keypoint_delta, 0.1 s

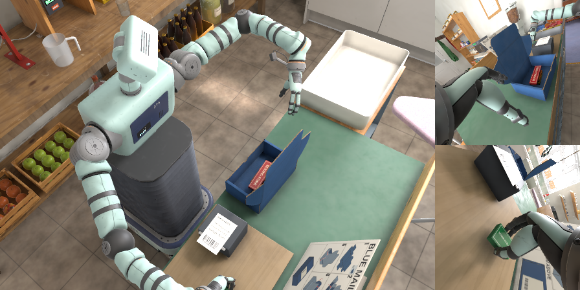R -50 1129 256, 22 97 -10, 59 -5 80, 36, tips 13 14 105, 18 62 106, 3 63 105. L 184 981 860, -30 93 -22, -25 14 96, 81, tips 13 10 103, 18 -89 104, 4 -89 105. Base. Camera 1175, -5 82 57, 100 6 0

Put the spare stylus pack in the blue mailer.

R500462500509499513492500489t502521495i499485497m500492498 L500500500t500500500i500500500m500500500 B500500500
